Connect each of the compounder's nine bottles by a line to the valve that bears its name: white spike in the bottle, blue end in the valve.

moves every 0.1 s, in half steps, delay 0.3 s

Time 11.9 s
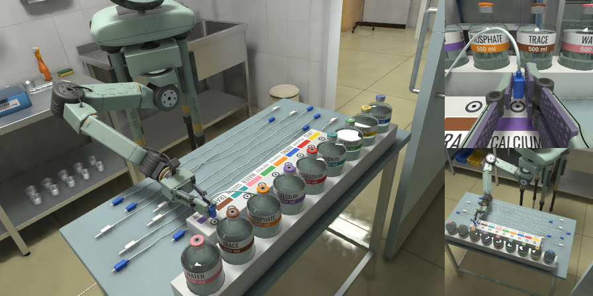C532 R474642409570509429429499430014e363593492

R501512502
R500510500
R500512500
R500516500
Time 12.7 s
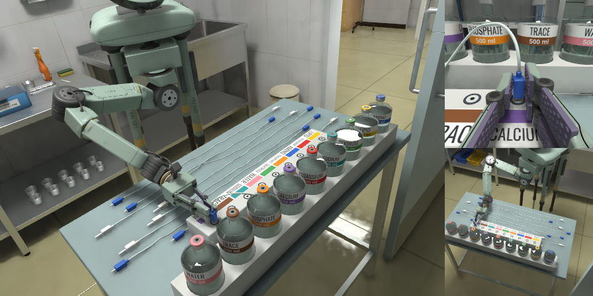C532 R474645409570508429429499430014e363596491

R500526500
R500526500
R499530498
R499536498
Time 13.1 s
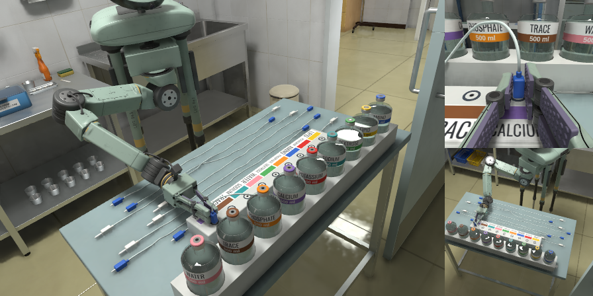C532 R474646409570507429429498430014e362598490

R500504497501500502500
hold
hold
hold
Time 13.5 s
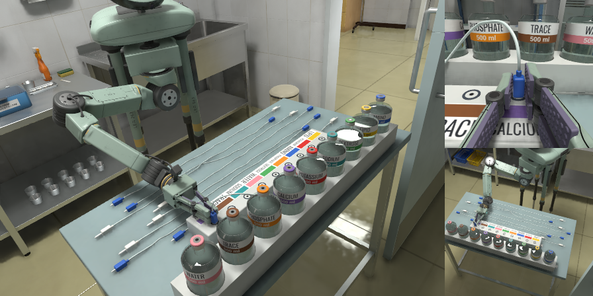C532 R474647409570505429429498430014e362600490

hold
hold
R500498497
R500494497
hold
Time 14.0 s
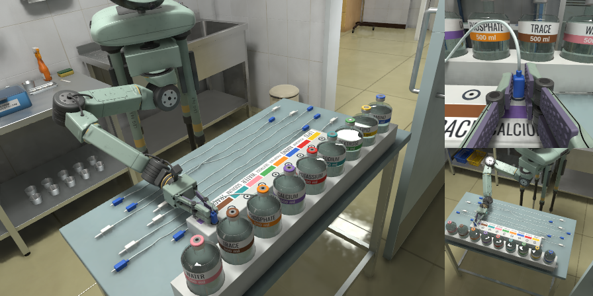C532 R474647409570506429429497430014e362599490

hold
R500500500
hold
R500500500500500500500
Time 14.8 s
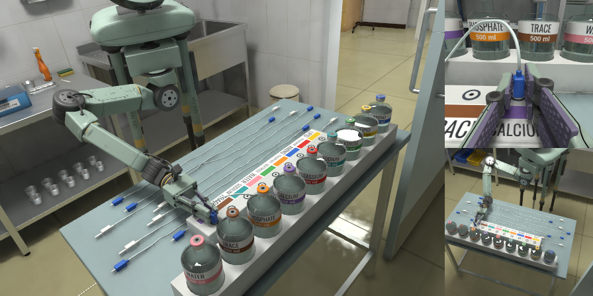C532 R474647409570507429429498430014e362598490

hold
hold
hold
R495500504
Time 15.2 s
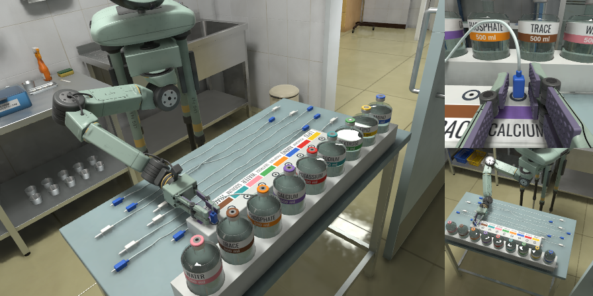C532 R474647409570507429429498430026e362598490

R489496511
R481490517498498501500
R479484516499494508500
R476478511499488516500
R475474507500484526500
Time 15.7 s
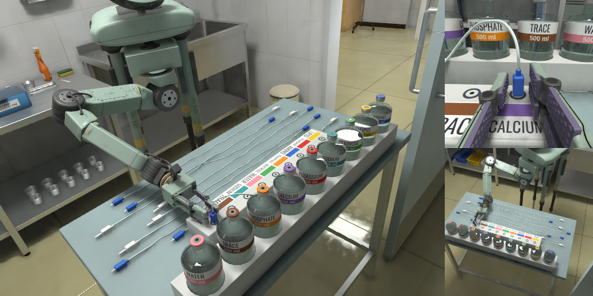C532 R473646410570507429429498430026e361598492

R469474499497482532500
R470478493497482535500
R467484487497484535500
R469488483500486536500
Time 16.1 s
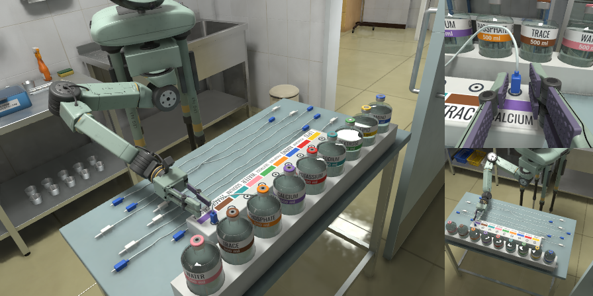C532 R468642412574514434435490425026e357592499

R470490480500486536500
R471494479498484534500
R470498478500482536500
R472502476500482536500
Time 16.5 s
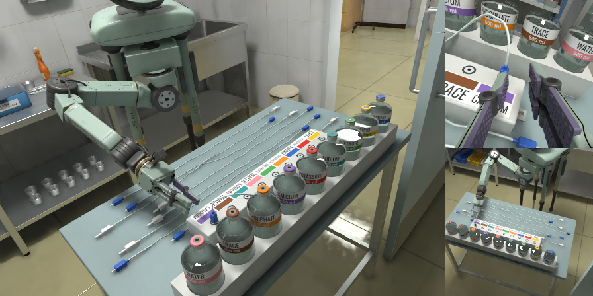C532 R461638410575533442449473418026e353592505

R474502477501482534500
R473506478501484534500
R472506476504482535500
R469506476504482535500
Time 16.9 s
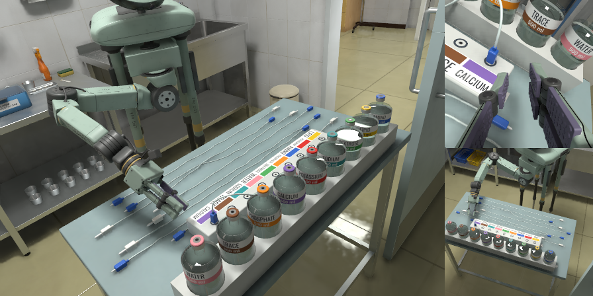C532 R455637405571551451468461413026e352598503

R469508476504480535500
R467510477503480533500
R467510477504480532500
R466510478506480534500
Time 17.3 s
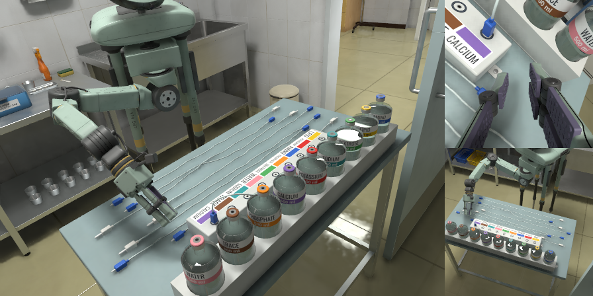C532 R449638400561569461490458410026e357596497

R467510480506480534500
R465512481506480531500
R463512481506478531500
R461510482507478532500
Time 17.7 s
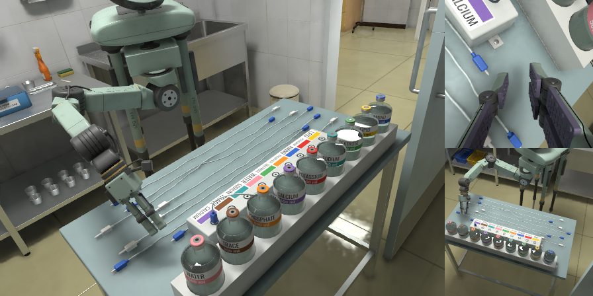C532 R441641395546585474517462409026e368592488

R462510484506478531500
R461510485506478531500
R460512488506478531500
R460512488507476532500
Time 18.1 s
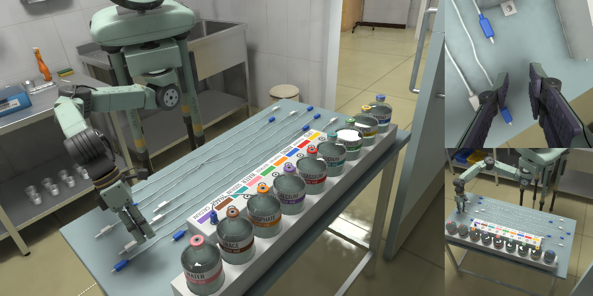C532 R434643392532593483537471411026e374591483

R463514488506478531500
R470514490505480526500
R475514494501484522500
R484514495501488517500
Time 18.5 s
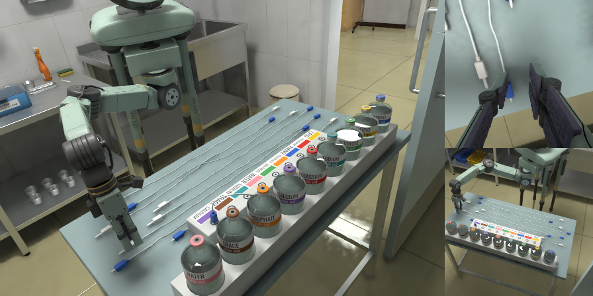C532 R426645389512599492556486418026e384591477

R490510497501492512500
R497506500
hold
hold
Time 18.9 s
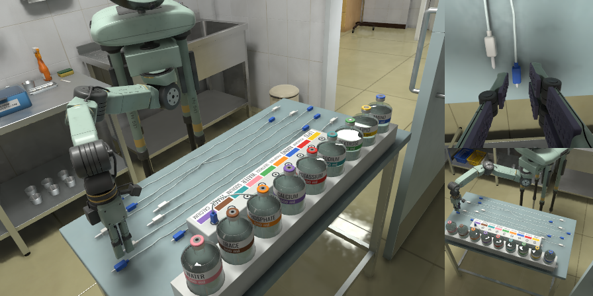C532 R420648387496600495568499426026e390591474

R499526498498498501500
R497550500
R497558500
R496542498
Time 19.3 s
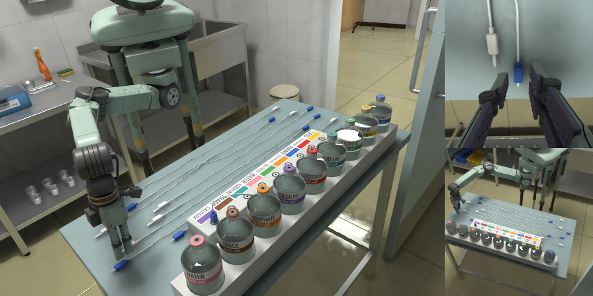C532 R420649387495600495568500427026e390591474

R499526498
R500514500
R500506500
hold
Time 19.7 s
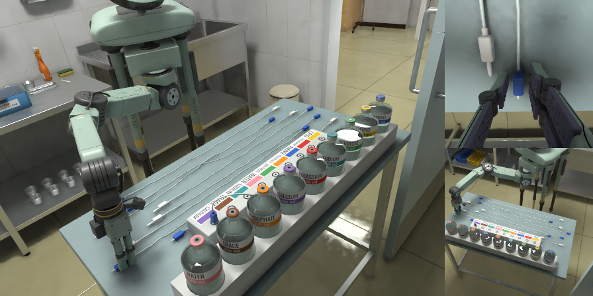C532 R419659387494600494569500428026e388595473

R500500500500500500474
R500500500
hold
hold
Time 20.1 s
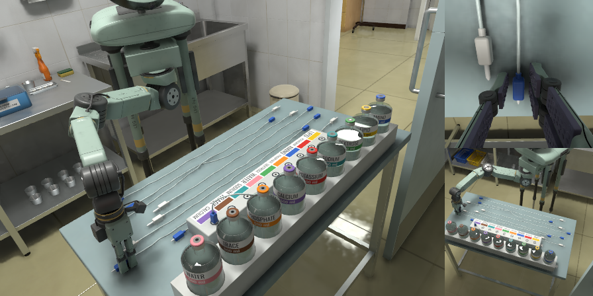C532 R419661387494600494569500428026e387596473

hold
hold
hold
hold
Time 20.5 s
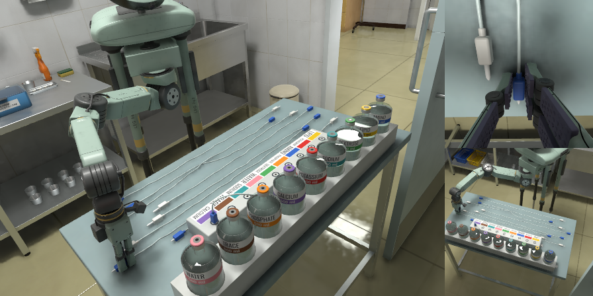C532 R419661387494600494569500428015e387596473

hold
hold
R503484498500502493500
R511466494499504483500
R520452487495504471500
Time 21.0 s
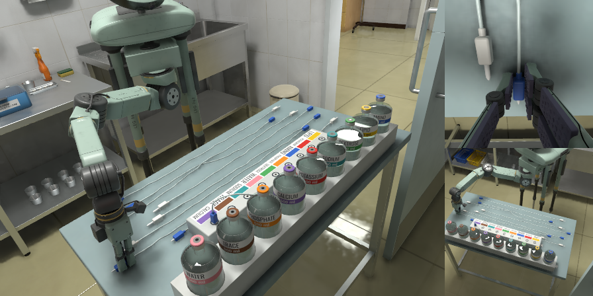C532 R419661387494600494569500428014e387596473

R534450482492506466500
R543452477488508464500e483496511
R549454478485508464500
R552456482485510464500
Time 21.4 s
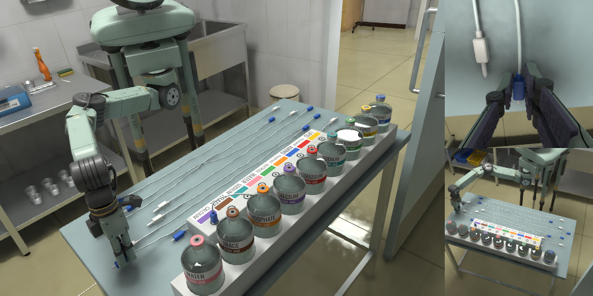C532 R421655385506600493567491426014e386596474

R557458486488510464500
R559460492489510463500
R563462497489510463500
R565464503491512462500
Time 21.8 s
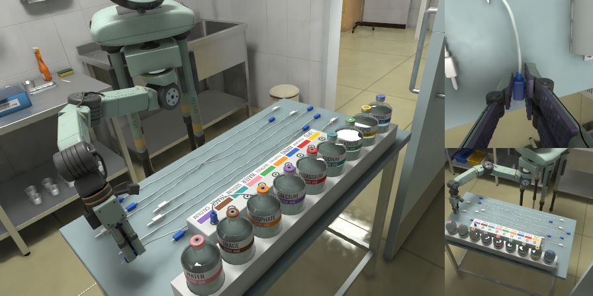C532 R431645381531594482556467424014e382596476

R566464507492512463500
R569466515496512462500
R570466522498512461500
R570470529499512463500
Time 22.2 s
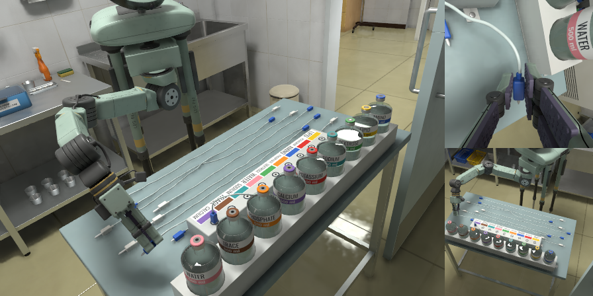C532 R445636380552581472539449424014e376599479

R570470535502512463500
R570474542506510462500e478514514
R569476547508510461500e478510517
R567480554509510463500e478512517
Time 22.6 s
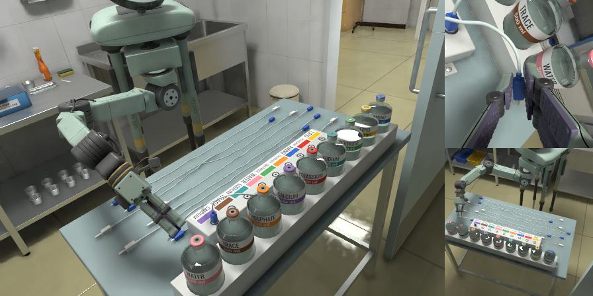C532 R460629384569563465516439422014e370603482

R566484560513510465500e481510515
R562490564514510466500e484506512
R560494568517510467500e487496513
R555498571519508465500e489482516
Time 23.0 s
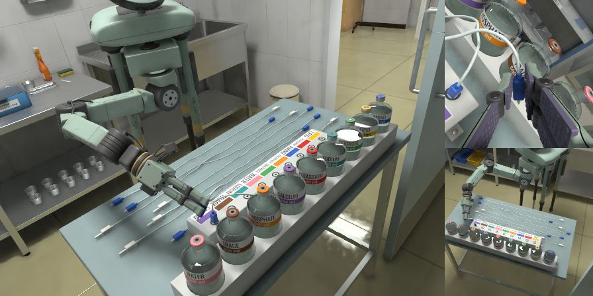C532 R476624396582543461491444418014e365605486

R549506571518508468500e494470515
R544514570521510469500
R539520571522510470500
R531530570524512472500
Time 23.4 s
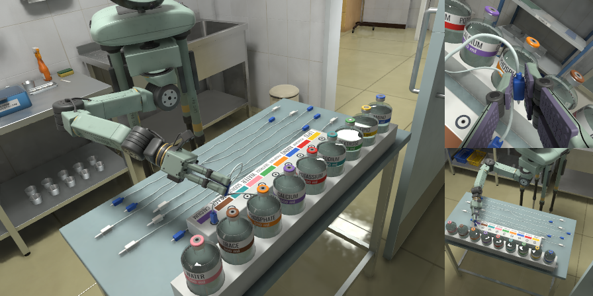C532 R487623409587529460474457413014e362603489

R522540561523514474500
R512552549522520476500
R506556531517524479500e523502477
R501546512512526486500e519522473
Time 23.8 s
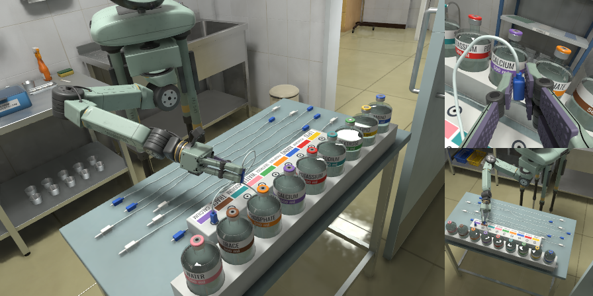C532 R496627424588516456460479411014e364592491

R501536502508526491500e519526473
R501520494502522496500e516518478
R502510493499516498500e514516482
R502504496500508500500
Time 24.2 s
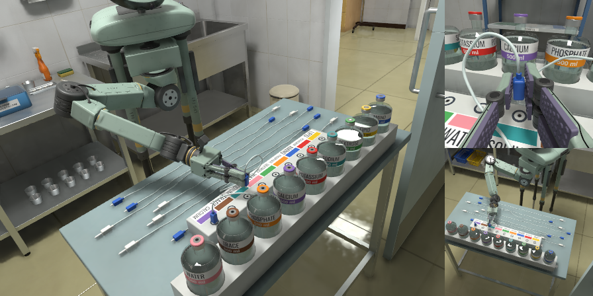C532 R497638431582509444444498417014e369592487

hold
hold
hold
R500504500
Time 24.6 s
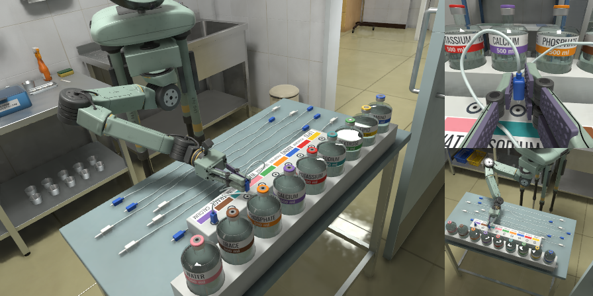C532 R498641430575508434434500425014e372595483

R501508502
R501512502
R501512502
R500512500
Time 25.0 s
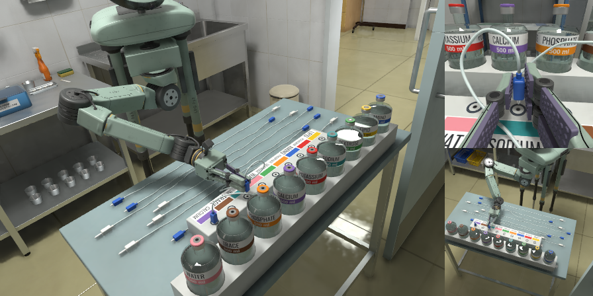C532 R498641430575509434434500425014e372595483

R500510500
R500510500
R500512500
R500514500
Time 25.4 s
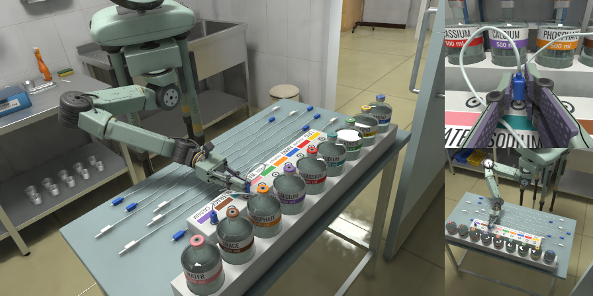C532 R498644430575508434434500425014e372597482

R500516500
R500518500
R500520500
R500524500
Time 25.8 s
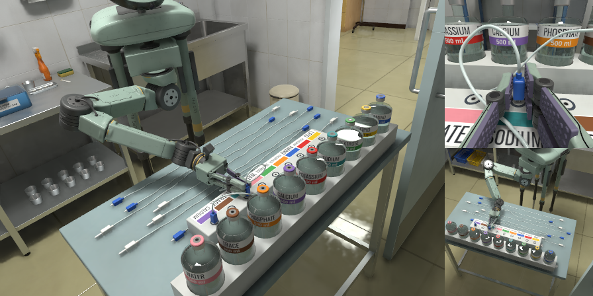C532 R498645430575507434434499425014e372600482

R500528500
R502528499
R500528500
R500532500
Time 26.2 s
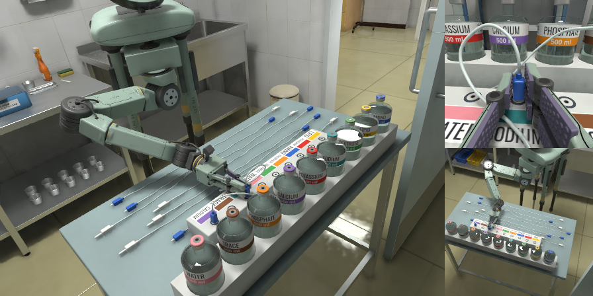C532 R498646431575506434434499425014e371602481

R502504499503500500500
R502504499505500504500
hold
hold
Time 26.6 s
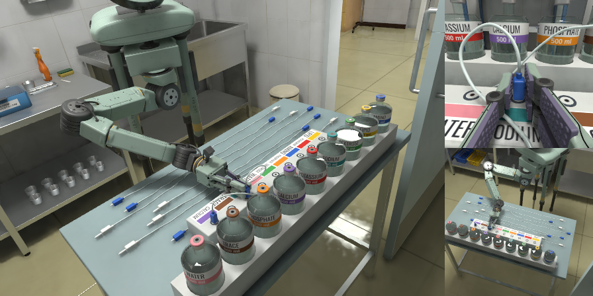C532 R498647431575504434434498425014e371604481

hold
hold
R500500500506500501500
R500498500
hold
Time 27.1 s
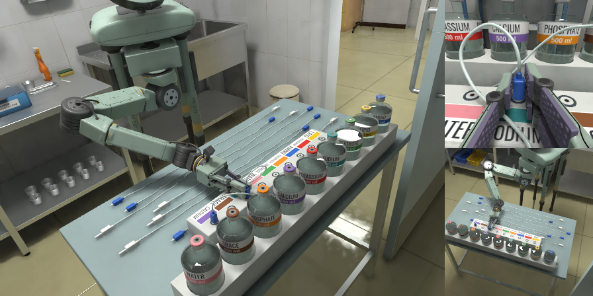C532 R498647430575507434434498425014e372602481

hold
R500498503500500500512
hold
hold
hold
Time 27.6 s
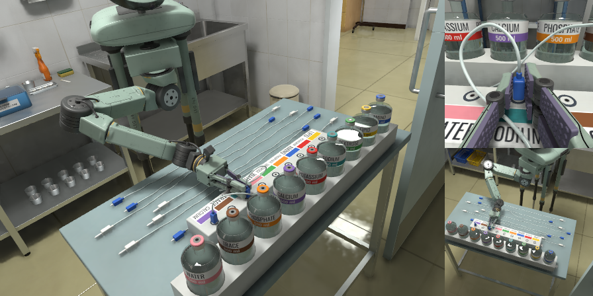C532 R498646430575508434434500425014e372601481

hold
hold
R495500504
R484500512
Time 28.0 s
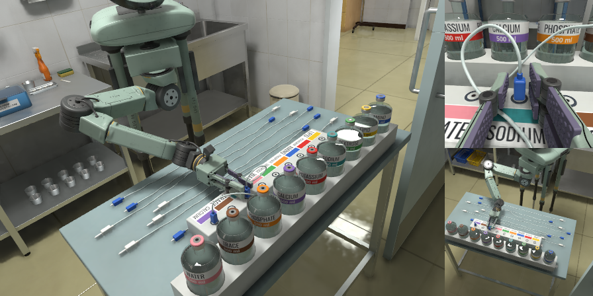C532 R498646431575508434434500425026e372600481

R478492517500496503500
R475480517496490508500
R471468512491484515500
R463458508486478521500
R456454499484478525500
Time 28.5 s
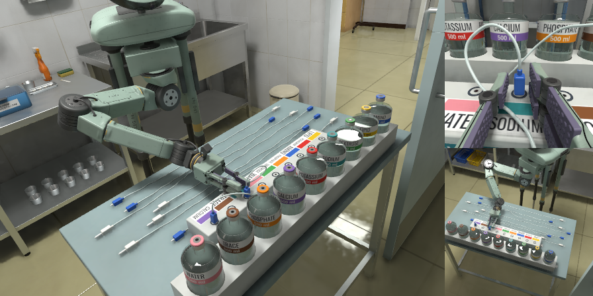C532 R495646433575509435435499424026e369599484

R451456489484478528500
R451460482485480529500
R449464476486482531500
R448468472486482531500
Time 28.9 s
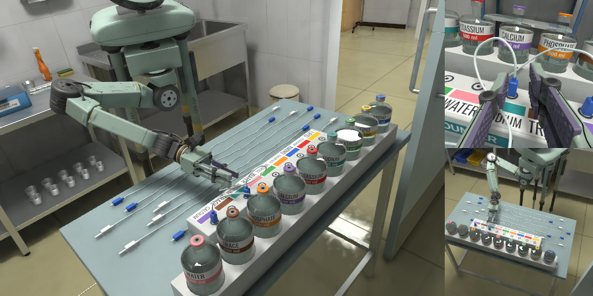C532 R487637434582514444447483417026e361589496

R447470468487484533500
R445474464487486533500
R448478465488486534500
R448484462491486535500
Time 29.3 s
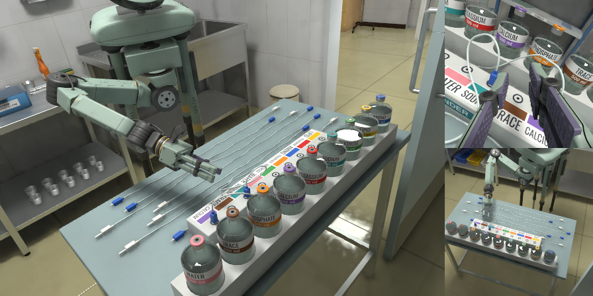C532 R475629429584530455467462414026e351590508

R451488462492488536500
R453492463492488536500
R456496463494488538500
R458500465495488536500
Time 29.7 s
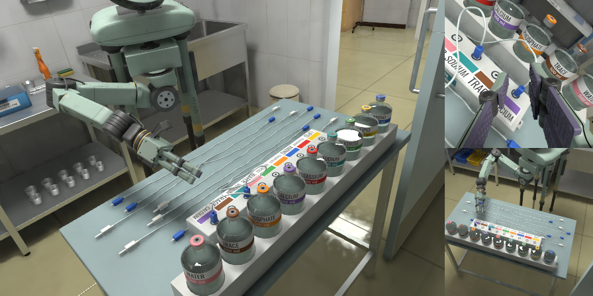C532 R465624422580545459485450415026e350592509

R463506468495488536500e522494470
R467512470497488538500e520510464
R470520475498488540500e526506462
R478524481498490537500e526504465
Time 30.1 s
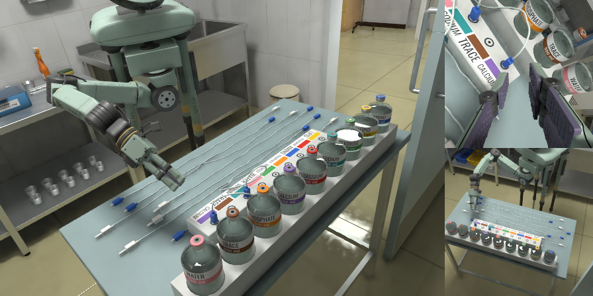C532 R455623414569563464507445417026e355588505

R483530488499488538500e529500465
R490536493501488537500e530502464
R497542500502486536500e533496467
R505546506502486536500e534496469
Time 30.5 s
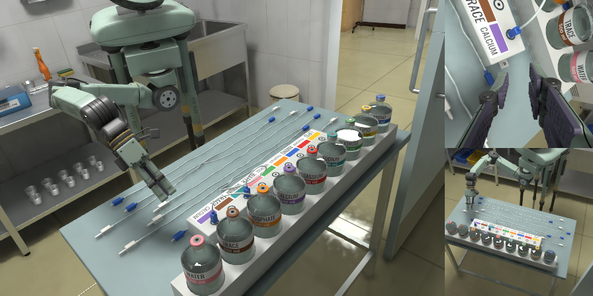C532 R449627409552579468529448420026e360590497

R513550513502484536500e536504465
R515554516503484533500e534508466
R517550515502486529500
R515542513501490524500
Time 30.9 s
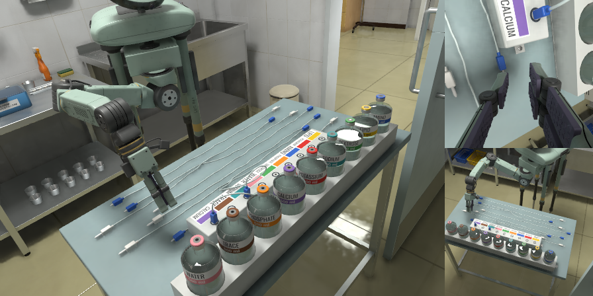C532 R448635408532591473550460423026e366589490

R510532507501492517500
R505522504500494510500
hold
hold
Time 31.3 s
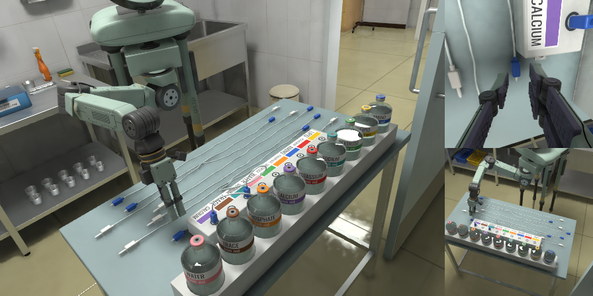C532 R451646411514596477565473429026e373590484

R500500500
hold
hold
R494500489504500502500
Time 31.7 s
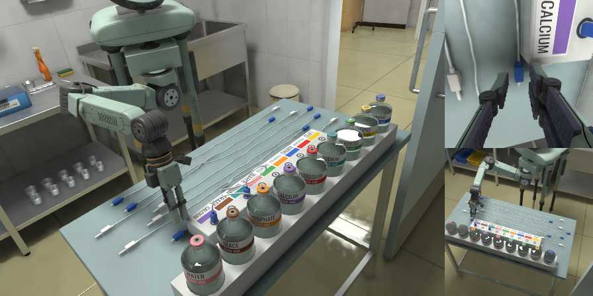C532 R452649412511597477568476430026e375589483

R491502479506498505500
R496520478509498508500
R502538486510500510500
R504546489509500508500
R502544493506500508500
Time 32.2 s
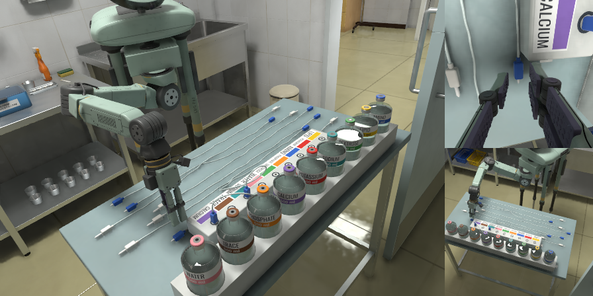C532 R451649409509597479568479430026e377590482

R500532497
R498520504
R488508514
R479502521
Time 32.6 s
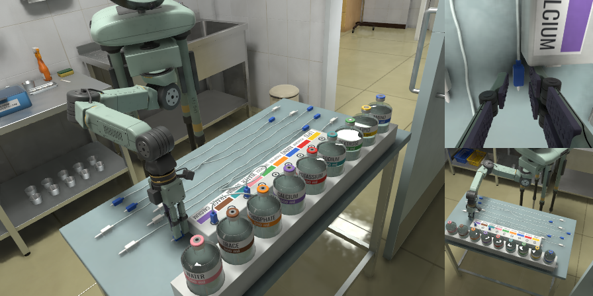C532 R451657407503599486570488429026e383594477

R476500524
R479500521
R484500515
R492500509
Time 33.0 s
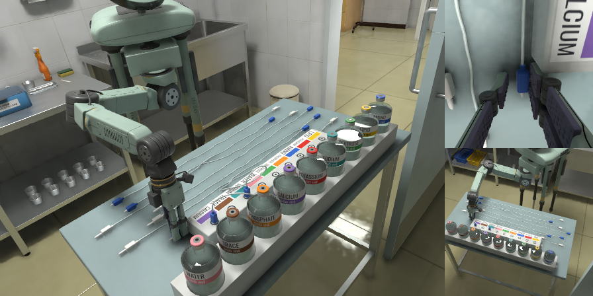C532 R449660409502599486570488429026e380594478

hold
hold
R500500500
hold
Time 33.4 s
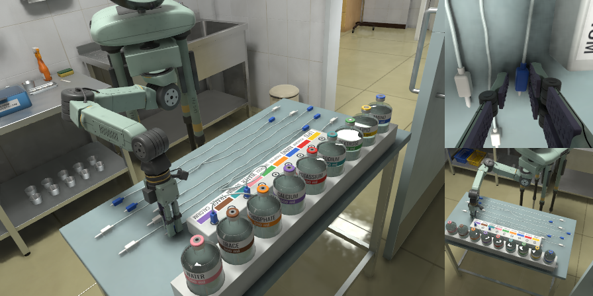C532 R445660413503599486570488429026e376593481

R501500502
R511500504504506502500
R520502510506512505500
R516502508504510505500
R507500502501504502500
hold
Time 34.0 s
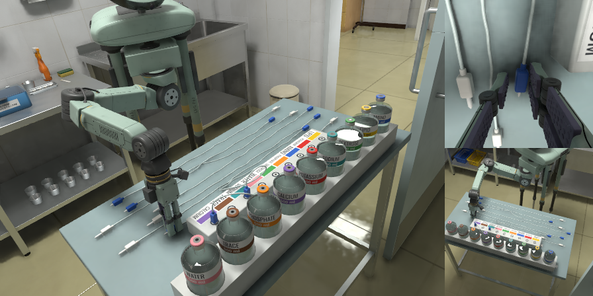C532 R447660414501599488568490427026e378593479

R500500500500500500474
hold
hold
hold
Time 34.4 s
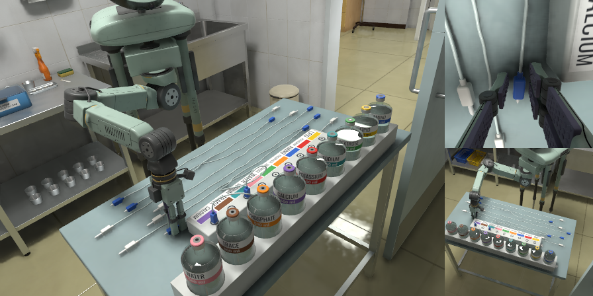C532 R448660414499599489566492425026e379592479

hold
hold
hold
hold
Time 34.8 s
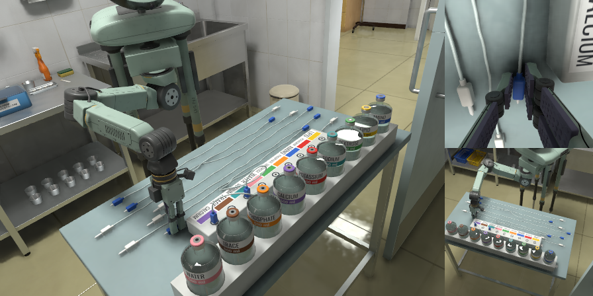C532 R448660414499599489566492425015e379592479

hold
hold
R498492497503498490500
R495482494504498482500
R487470487504496472500
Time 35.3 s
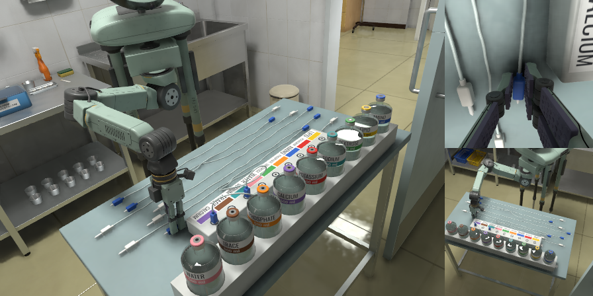C532 R448660414499599489566492425014e379592479

R485462481504494466500
R484458477503494462500
R489458479502494460500
R490458480501494462500
